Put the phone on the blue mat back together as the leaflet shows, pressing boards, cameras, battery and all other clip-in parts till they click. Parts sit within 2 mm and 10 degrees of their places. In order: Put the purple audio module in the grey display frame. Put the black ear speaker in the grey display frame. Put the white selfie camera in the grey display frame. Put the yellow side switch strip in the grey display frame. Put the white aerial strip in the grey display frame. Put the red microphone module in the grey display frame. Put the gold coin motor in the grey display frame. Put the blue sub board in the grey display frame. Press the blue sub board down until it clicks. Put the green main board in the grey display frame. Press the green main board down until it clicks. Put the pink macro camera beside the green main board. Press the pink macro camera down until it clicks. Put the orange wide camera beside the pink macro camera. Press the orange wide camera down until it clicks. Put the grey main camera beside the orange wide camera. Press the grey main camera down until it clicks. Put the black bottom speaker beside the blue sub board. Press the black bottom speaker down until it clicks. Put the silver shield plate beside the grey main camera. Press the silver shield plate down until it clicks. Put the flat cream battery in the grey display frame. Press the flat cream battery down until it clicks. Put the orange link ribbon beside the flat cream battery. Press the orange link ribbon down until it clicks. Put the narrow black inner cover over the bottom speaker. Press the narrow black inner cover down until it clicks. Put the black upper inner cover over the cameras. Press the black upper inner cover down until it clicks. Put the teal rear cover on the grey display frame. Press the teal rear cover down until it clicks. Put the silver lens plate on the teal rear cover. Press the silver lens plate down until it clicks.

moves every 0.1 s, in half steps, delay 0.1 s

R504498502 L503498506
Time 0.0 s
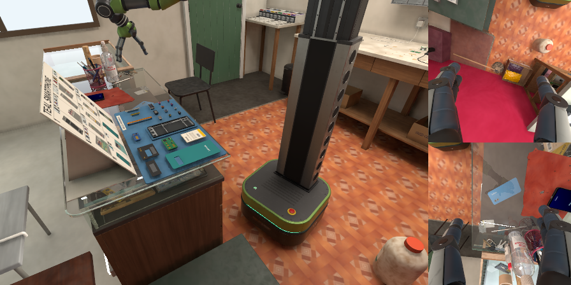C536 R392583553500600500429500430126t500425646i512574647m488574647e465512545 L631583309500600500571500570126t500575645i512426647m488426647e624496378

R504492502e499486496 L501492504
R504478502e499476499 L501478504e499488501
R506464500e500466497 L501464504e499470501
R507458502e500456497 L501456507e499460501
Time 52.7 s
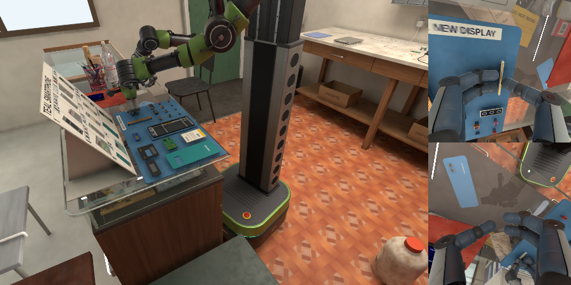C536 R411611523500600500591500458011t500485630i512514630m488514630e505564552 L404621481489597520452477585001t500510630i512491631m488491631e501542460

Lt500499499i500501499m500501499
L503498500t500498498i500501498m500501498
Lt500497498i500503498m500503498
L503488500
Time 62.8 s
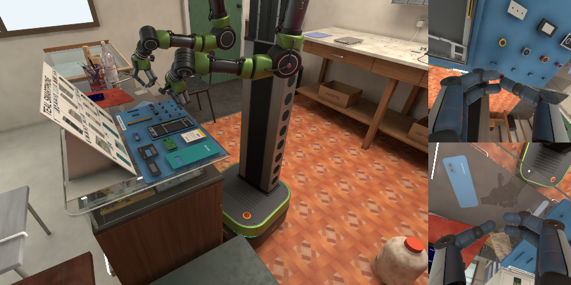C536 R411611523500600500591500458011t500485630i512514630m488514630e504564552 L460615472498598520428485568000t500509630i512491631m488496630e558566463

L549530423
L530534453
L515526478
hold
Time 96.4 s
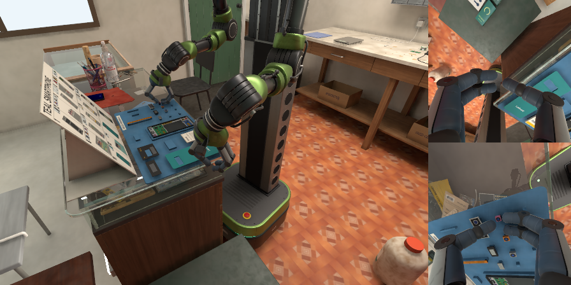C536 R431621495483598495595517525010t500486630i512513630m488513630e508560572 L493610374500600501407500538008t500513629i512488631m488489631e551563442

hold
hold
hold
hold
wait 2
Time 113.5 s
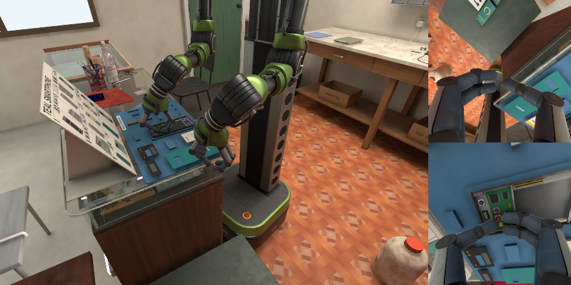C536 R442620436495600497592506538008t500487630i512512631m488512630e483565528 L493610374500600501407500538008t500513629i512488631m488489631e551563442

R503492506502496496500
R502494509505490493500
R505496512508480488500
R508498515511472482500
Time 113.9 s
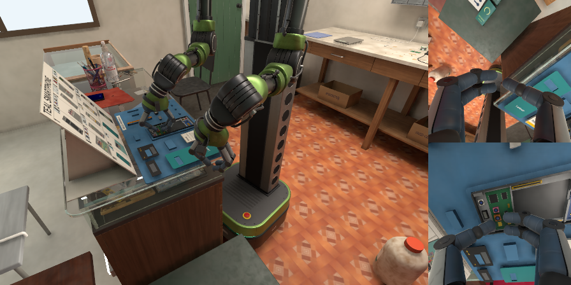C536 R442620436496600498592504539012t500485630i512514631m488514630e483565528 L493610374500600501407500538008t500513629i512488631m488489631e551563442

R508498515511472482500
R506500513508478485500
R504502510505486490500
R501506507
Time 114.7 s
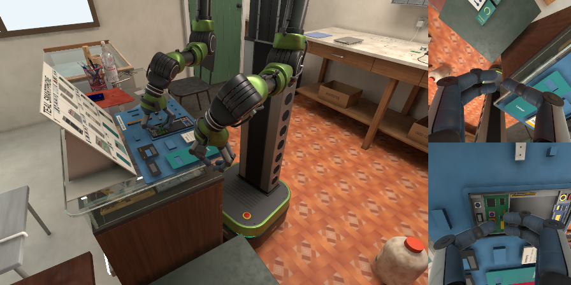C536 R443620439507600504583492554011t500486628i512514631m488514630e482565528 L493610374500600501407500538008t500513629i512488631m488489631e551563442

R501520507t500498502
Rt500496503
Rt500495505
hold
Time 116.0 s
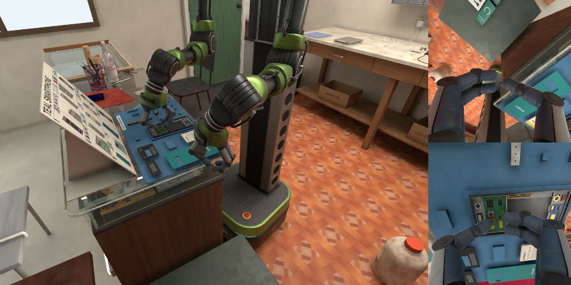C536 R443616442506600502585494553019t500478634i512514631m488514630e484566534 L493610374500600501407500538008t500513629i512488631m488489631e551563442

R501490637477524513500t500505496m500501500
R499498642477524513500t500504497
R499504642477524513500
R499518620481520512500
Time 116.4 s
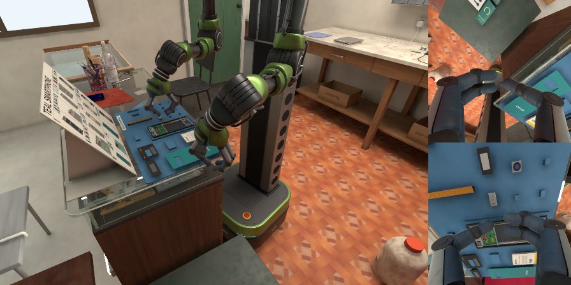C536 R443615460500600491590504543015t500483630i512515631m488515631e491566552 L493610374500600501407500538008t500513629i512488631m488489631e551563442

R499534585
R501538548493506504500
hold
hold
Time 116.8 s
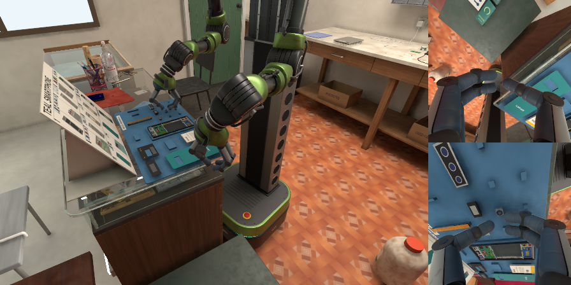C536 R442619475494598483593512535014t500484629i512515631m488515631e500562569 L493610374500600501407500538008t500513629i512488631m488489631e551563442

R501504504
hold
hold
hold
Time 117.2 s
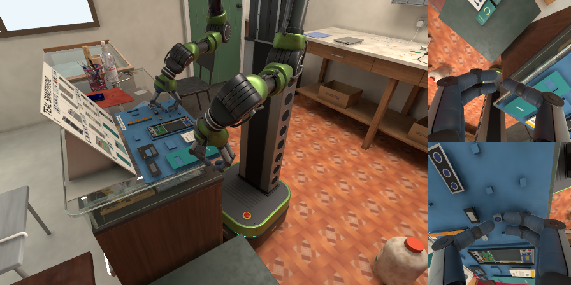C536 R442620476494598482593512534014t500484629i512515631m488515631e500562569 L493610374500600501407500538008t500513629i512488631m488489631e551563442

hold
hold
R500500500
R500500500501502501500
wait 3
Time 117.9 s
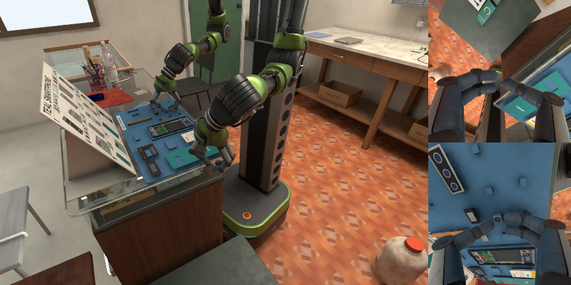C536 R442621476493598483593512534014t500484629i512515631m488515631e500562569 L493610374500600501407500538008t500513629i512488631m488489631e551563442

hold
hold
hold
R501498499
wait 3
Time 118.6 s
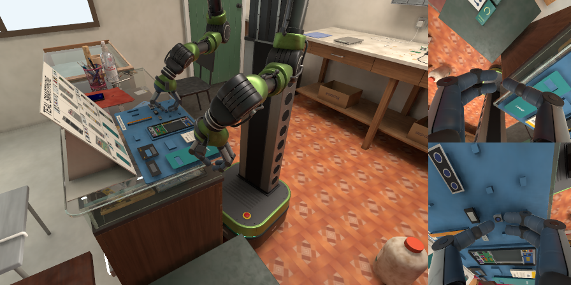C536 R442620476493598483593512534014t500484629i512515631m488515631e499562569 L493610374500600501407500538008t500513629i512488631m488489631e551563442

R501500501
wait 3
R500500503t500504500i500495500m500496500
Rt500505500m500495500
Rt500505500i500495500m500495500
Rt500505500i500495500m500495500
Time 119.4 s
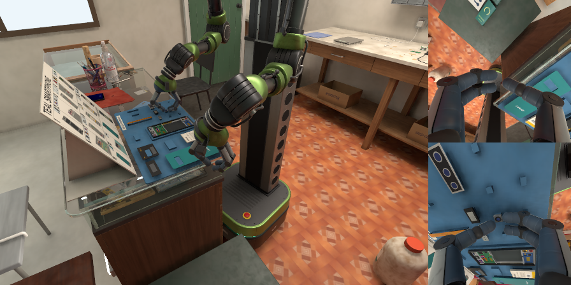C536 R442621476493598483593512534007t500487629i512511631m488512631e499562569 L493610374500600501407500538008t500513629i512488631m488489631e551563442

Rt500505500i500495500m500495500
Rt500501500i500499500m500495500
Rt500501499i500498499m500500499
Rt500503497i500496497m500500499
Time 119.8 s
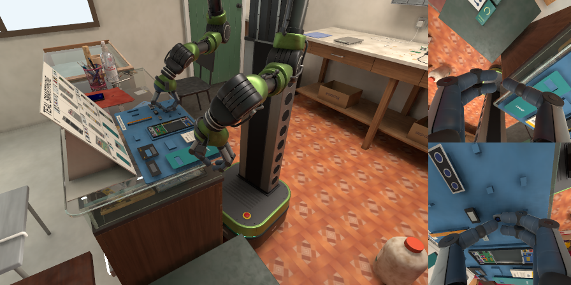C536 R442620476493598483593512534002t500489630i512510632m488506631e499562569 L493610374500600501407500538008t500513629i512488631m488489631e551563442

Rt500504497m500500499
hold
R501496501
R501482499
R502466490
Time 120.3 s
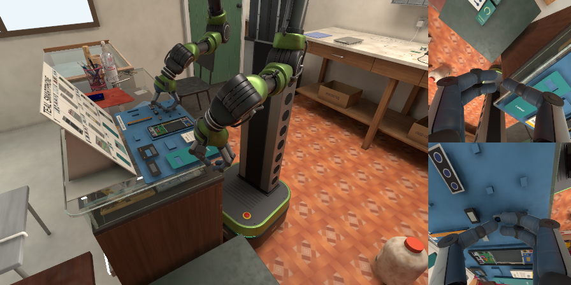C536 R442620476493598483593512534002t500489629i512510631m488507630e499562569 L493610374500600501407500538008t500513629i512488631m488489631e551563442

R503462459
R504468424
R504480391
R506490376
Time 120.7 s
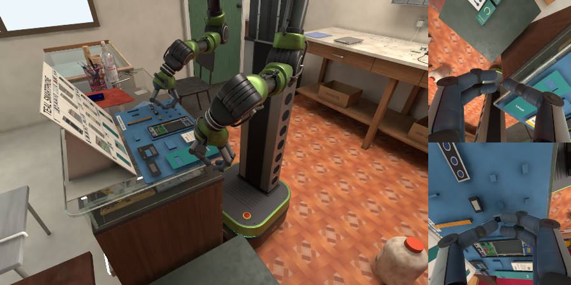C536 R442615469493598483593512534002t500489629i512510631m488507630e495564562 L493610374500600500407500538008t500513629i512488631m488489631e551563442

R506494367499500499500
R506496367
R506500370
R506506379
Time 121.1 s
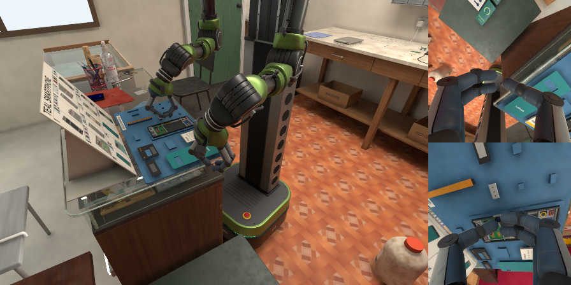C536 R443615448494598483593512534002t500489629i512510631m488507630e488566544 L493610374500600501407500538008t500513629i512488631m488489631e551563442

R504518407
R504530439
R503528470
hold
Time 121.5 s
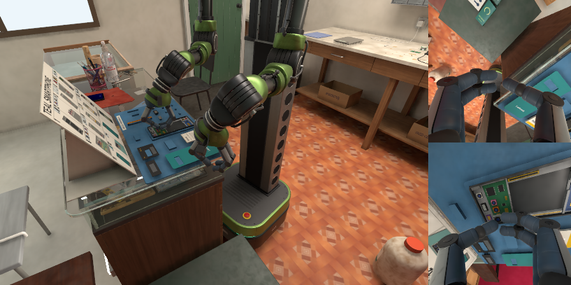C536 R444618433494598483593512534002t500489629i512510631m488507630e485565532 L493610374500600501407500538008t500513629i512488631m488489631e551563442

hold
hold
hold
hold
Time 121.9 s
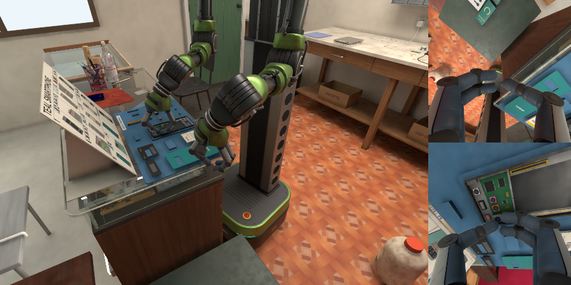C536 R444620432494598483593512534002t500489629i512510631m488506630e485565532 L493610374500600501407500538008t500513629i512488631m488489631e551563442

hold
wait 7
R501502501503504497500
R500506503506506495500
R500506503506506495500
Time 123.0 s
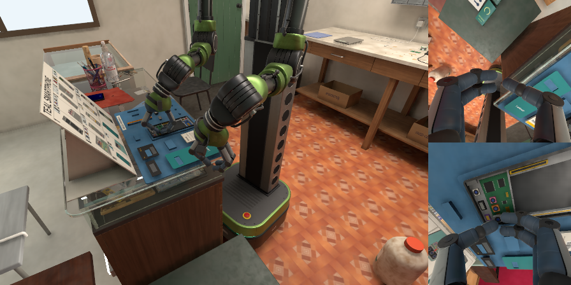C536 R444620432495599484594511533002t500489629i512510631m488507630e484565531 L493610374500600501407500538008t500513629i512488631m488489631e551563442

hold
R501500501
R501498501
hold
hold
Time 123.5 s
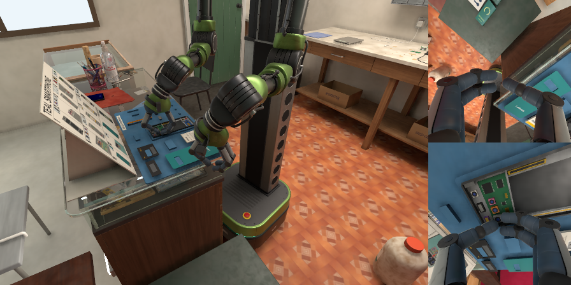C536 R444621432496599486595508531002t500489629i512510631m488507630e484565530 L493610374500600501407500538008t500513629i512488631m488489631e551563442

Rt500502499i500497499
Rt500499500i500499500
Rt500498500i500502500m500502500
Rt500497500i500503500m500503500
Ri500504500m500505500
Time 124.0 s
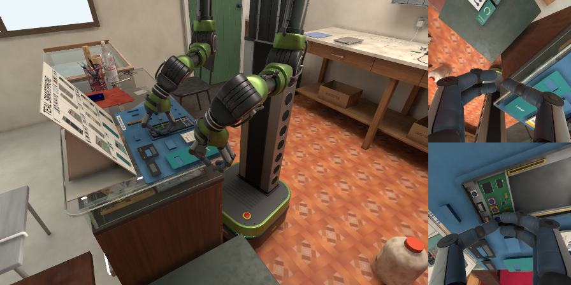C536 R444621432496599486595508531004t500488629i512510631m488507630e484565530 L493610374500600501407500538008t500513629i512488631m488489631e551563442

Rm500505501
Rt500499500i500501499
hold
hold
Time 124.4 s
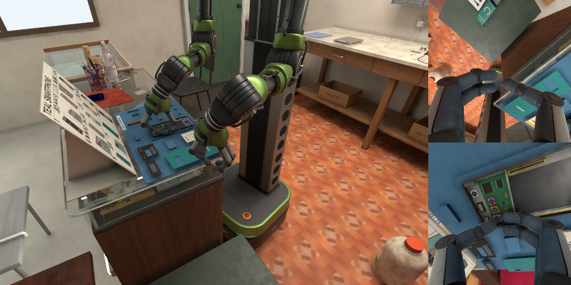C536 R444621432496599486595508531010t500486629i512513630m488512630e484565530 L493610374500600501407500538008t500513629i512488631m488489631e551563442

hold
hold
hold
R500500503
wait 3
Rm500501500
hold
hold
R500494503t500499500i500501500m500502501
R500488503
R501488504503496500500m500502501
R501492504506490497500
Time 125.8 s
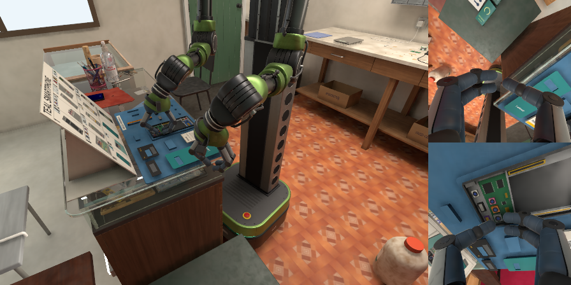C536 R444619432496599486595508532012t500485630i512514631m488514631e484565530 L493610374500600501407500538008t500513629i512488631m488489631e551563442

R501496507510482496500m500500499
R502498509513474494500m500499500
R504500510516466491500
R504500513519462491500
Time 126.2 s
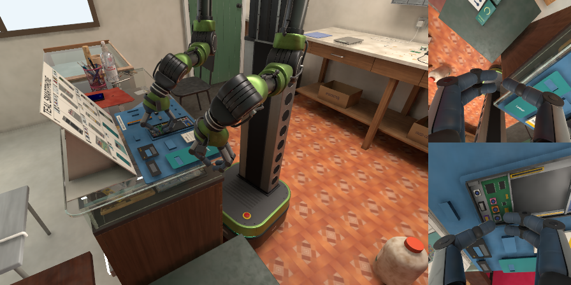C536 R444619434500600492590503543012t500485630i512514631m488514631e483565529 L493610374500600501407500538008t500513629i512488631m488489631e551563442

R504500513519462491500
R505500512517464492500
R502500509513470494500
R503500506509478495500
